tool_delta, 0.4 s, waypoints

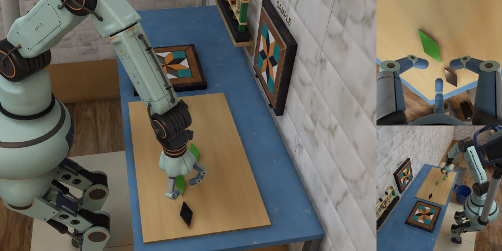R -12 955 764, 9 100 2, 63 -4 -78, 46, tips 0 -32 133, 26 15 132, -27 15 132. Base. Camera 1003, 1 69 73, 100 -1 0

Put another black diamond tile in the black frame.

R463561521499501498501t500500500i499500500m500500500 B500500500
